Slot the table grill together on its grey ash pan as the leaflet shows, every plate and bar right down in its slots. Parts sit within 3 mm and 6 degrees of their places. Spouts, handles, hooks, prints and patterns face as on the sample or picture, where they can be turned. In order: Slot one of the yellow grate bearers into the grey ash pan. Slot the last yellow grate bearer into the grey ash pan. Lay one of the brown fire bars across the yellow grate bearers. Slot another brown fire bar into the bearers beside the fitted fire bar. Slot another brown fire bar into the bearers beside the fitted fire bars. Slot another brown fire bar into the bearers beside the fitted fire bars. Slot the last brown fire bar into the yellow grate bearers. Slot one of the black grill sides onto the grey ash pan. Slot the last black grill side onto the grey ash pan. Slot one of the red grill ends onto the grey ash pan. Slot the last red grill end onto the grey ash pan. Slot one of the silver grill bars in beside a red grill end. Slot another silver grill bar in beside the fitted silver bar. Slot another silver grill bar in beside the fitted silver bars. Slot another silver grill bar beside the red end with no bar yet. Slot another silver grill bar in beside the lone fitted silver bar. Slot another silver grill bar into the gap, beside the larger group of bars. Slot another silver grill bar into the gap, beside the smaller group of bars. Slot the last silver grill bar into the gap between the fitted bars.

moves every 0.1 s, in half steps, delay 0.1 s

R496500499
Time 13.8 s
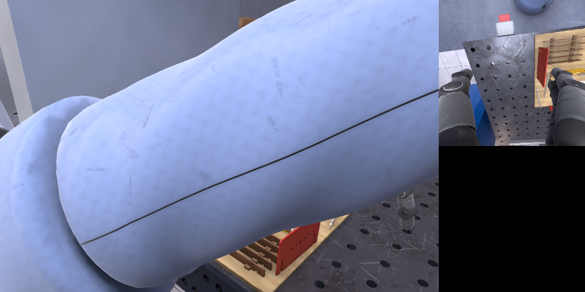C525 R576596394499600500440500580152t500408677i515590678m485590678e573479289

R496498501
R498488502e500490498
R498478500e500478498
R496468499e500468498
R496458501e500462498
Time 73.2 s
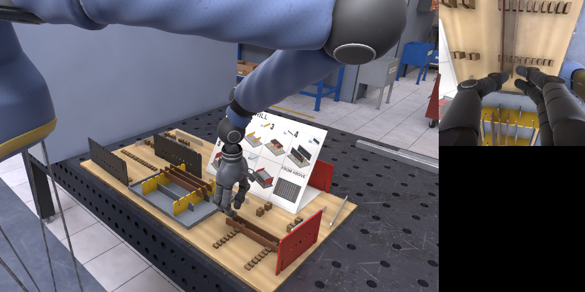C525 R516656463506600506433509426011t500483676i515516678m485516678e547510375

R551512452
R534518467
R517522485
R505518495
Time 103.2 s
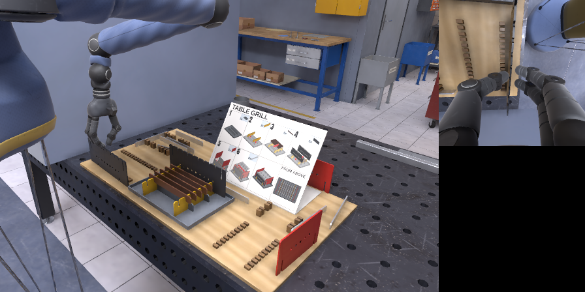C525 R392642547495600494430492429011t500482677i515516678m485517678e492517525

R498504500
R498518500500502500500
R498534500
R498540500
R498536500
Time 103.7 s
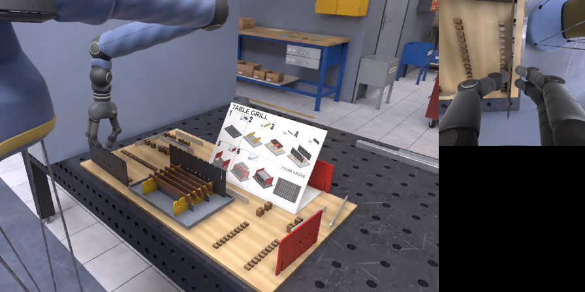C525 R392645547495600494430492429011t500482677i515516678m485517678e491520524

R496524497
R496512497
R498504500
R498502500
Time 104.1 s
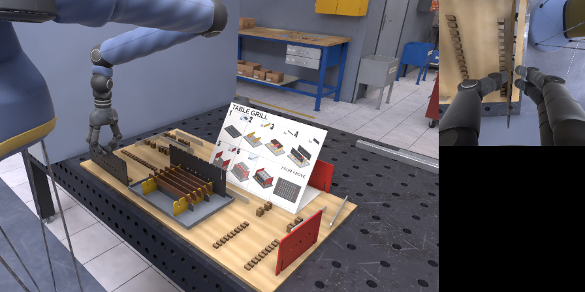C525 R392651547495600494430492429011t500482677i515516678m485517678e491524524

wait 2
R498502500t500505500i500496500m500495500
R498504500
Rt500505500i500496500m500495500
R496504497t500505500i500496500m500494500
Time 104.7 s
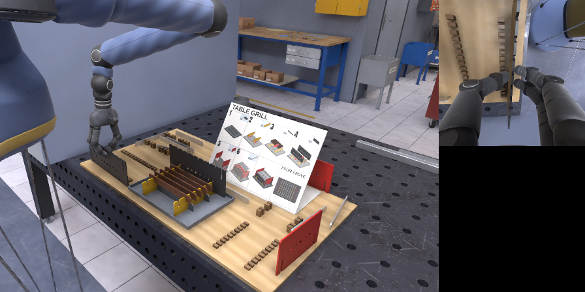C525 R392651548495600494430492429005t500486677i515514678m485514678e491524524

Rt500505500i500496500m500494500
R498504500t500501500i500501500m500499500
R498502500t500511494i500492496m500491495
Rt500522488i500483492m500482491
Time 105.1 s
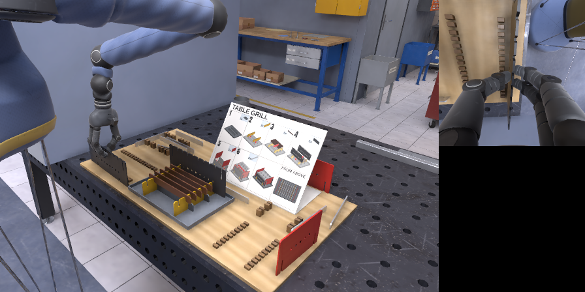C525 R392651548495600494430492429001t500488678i515512678m485511679e491524524

R498500498t500530482i500477488m500476487
R498494500
R498482500i500478489m500476488
R501464496e506466501
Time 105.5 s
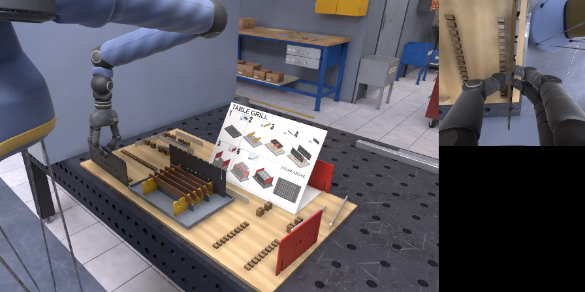C525 R392652548495600494430492429000t500490676i515510677m485510678e491524524

R510450488
R524438476
R544440459
R560444447
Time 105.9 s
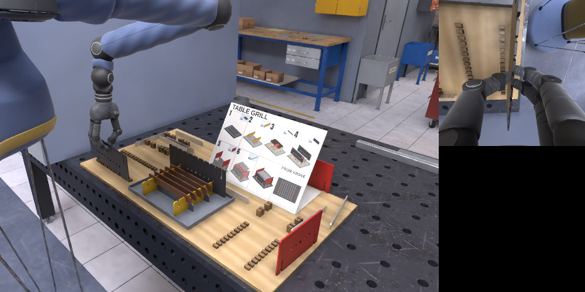C525 R395642545495600494430492429000t500490676i515510677m485510678e495517522

R567452442500498500500
R566456444
R569472439498498500500e568464434
R572486435e569472427
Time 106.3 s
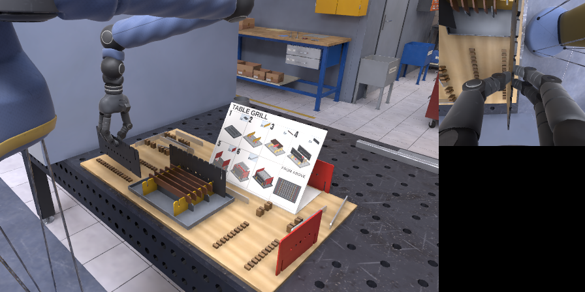C525 R410632533495600495430493429000t500490676i515510677m485510678e511510509

R576492434e576482413
R579492430498498500500
R579490430
R578490432
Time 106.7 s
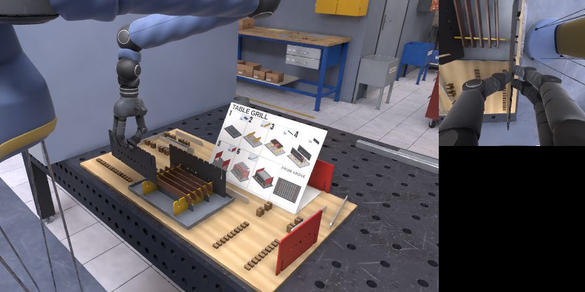C525 R427630517494600495431492428000t500490676i515510677m485509678e526507491

R578492432500498498500
R576490434
R567492440e549478391
R555496449498498500500
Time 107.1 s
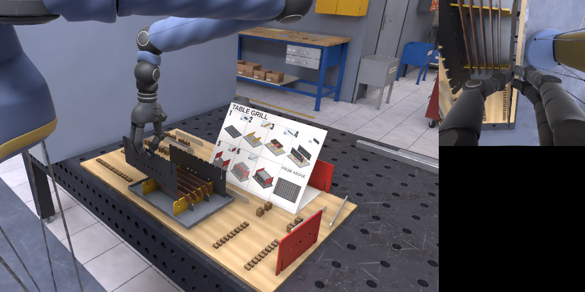C525 R445629502495600495432493427000t500490676i515510677m485509678e541506466

R536506468
R519516483
R507514493
R500506498
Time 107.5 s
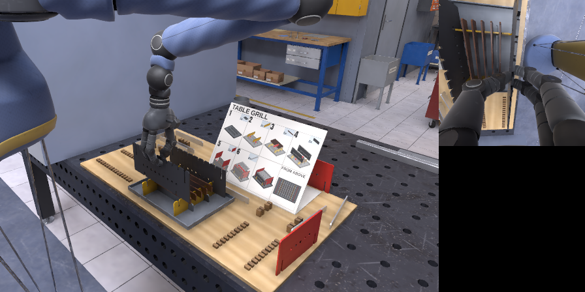C525 R454631494494600494433492426000t500490676i515510677m485509678e546506452

R496500499
R496498499
R496496497
hold
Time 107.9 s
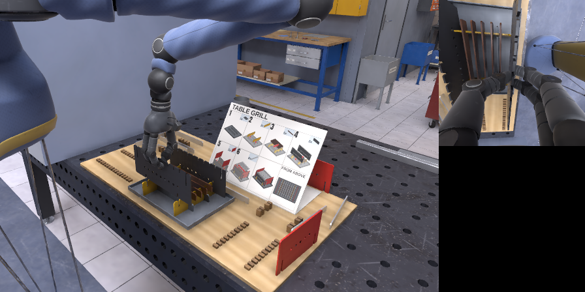C525 R455633494495600494433492427000t500490676i515510677m485509678e546507452

hold
hold
hold
hold
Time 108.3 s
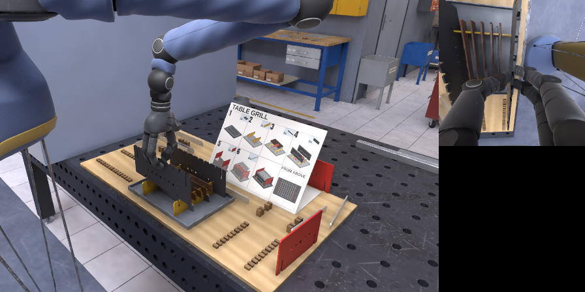C525 R455633494495600494433492427000t500490676i515510677m485509678e546507452

R496494499
hold
hold
hold
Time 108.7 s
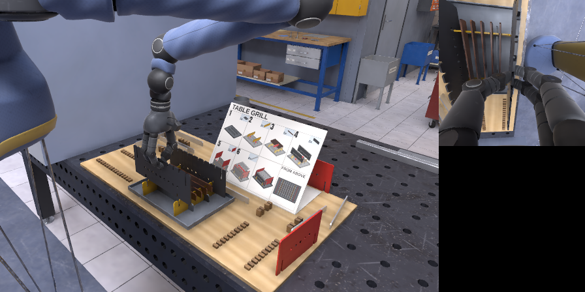C525 R454633494495600494433492427000t500490676i515510677m485509678e546507452

R498504500
R498512500500498500500
R498514500
R498516500
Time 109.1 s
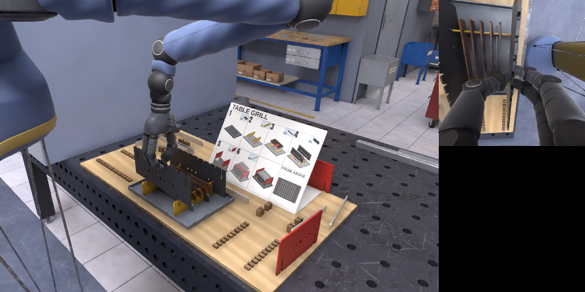C525 R454635494495600494433492426000t500490676i515510677m485509678e545508452

R498522500e498502500
R496530499
R496530499
R498524500
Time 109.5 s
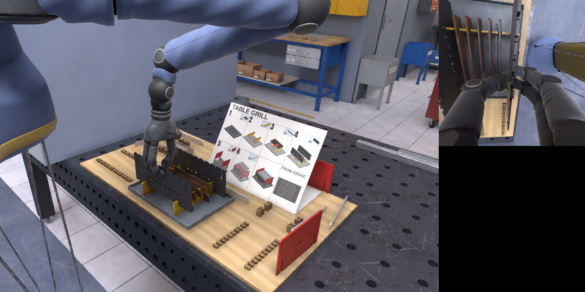C525 R454641494495600494433492426000t500490676i515510677m485509678e545511454

R498516498
R498506500
hold
hold
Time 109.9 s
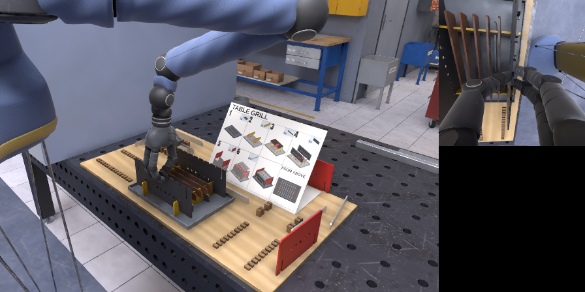C525 R455646494495600494433492426000t500490676i515510677m485509678e544514454

R496504497t500522488i500483493m500482491
Rt500508497i500494498m500494498
Rt500499500i500501500m500501500
R498502500t500498500i500502500m500502500
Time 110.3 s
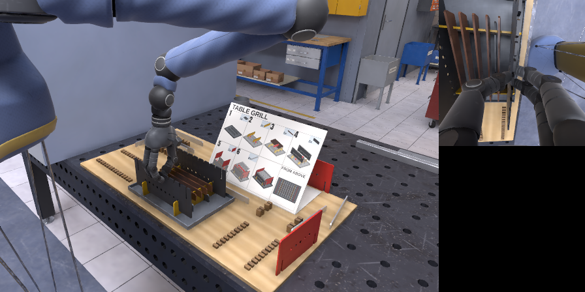C525 R454646494495600494433492426000t500489676i515511678m485510678e544514454

R498500500t500497500i500503500m500503500
R496496497t500496500i500504500m500504500
R496478497t500496500
R498458498i500501500m500503500
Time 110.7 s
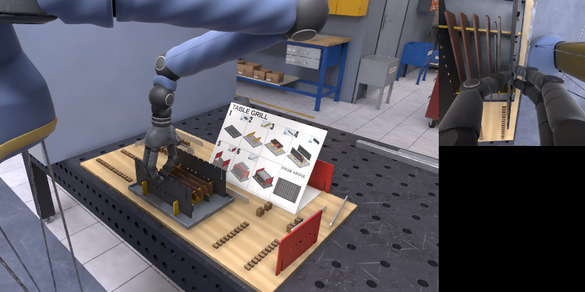C525 R454645494495600494433492426005t500486676i515514678m485513678e545514454

R510444491498506498500t500498500
R525442482498514500500i500501500e518454444
R552462468500524500500t500499500
R576488456500534500500
